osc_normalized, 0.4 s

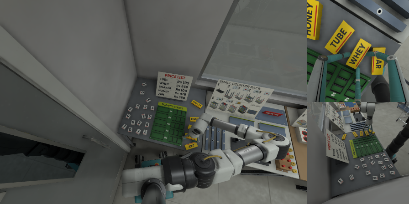R 256 -339 17, 0 0 -100, -93 37 0, 58, tips 0 -34 200, 31 18 199, -31 18 199. Base. Camera 41 -19 1154, 45 -5 -89, -12 -99 -1

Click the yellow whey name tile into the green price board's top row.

[0.026, 0.018, 0.145, 0.000, 0.000, 0.000, 1.00, 0.000, 0.178, -0.055, -0.204, -0.120, -0.071, 0.207, -0.126, -0.072, 0.000, 0.000, 0.000]
